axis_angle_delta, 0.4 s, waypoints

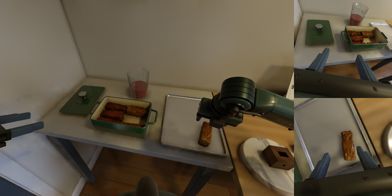R 421 -226 902, 40 -14 -91, -39 -92 -3, 65. L 374 352 959, 75 -43 -49, -50 -87 -1, 65. Base. Head 0 40. Camera 114 0 1267, 77 0 -64, 0 -100 0

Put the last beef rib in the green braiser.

right position: -0.3 -1.4 0.0; rotation: -0.31 -0.10 -0.94 4.8; gripper: 6.6
base: 0.0 0.0 0.0
